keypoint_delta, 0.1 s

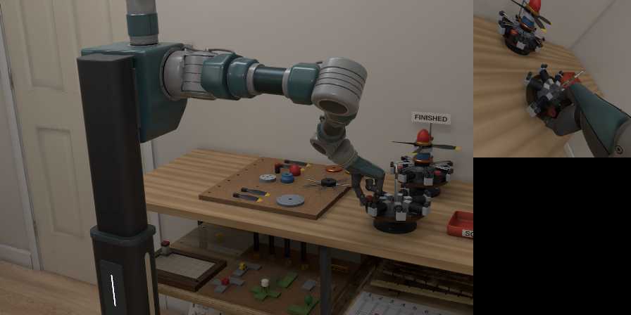R 327 612 1505, 7 100 1, 99 -7 14, 4, tips 16 34 124, 15 61 125, 6 45 63, -10 43 56, -22 42 51. Base. Camera 695, -1 30 95, 100 5 0

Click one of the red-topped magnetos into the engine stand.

R505503500497499501488501499t502519493i503481493m500500500r500499500l501499500
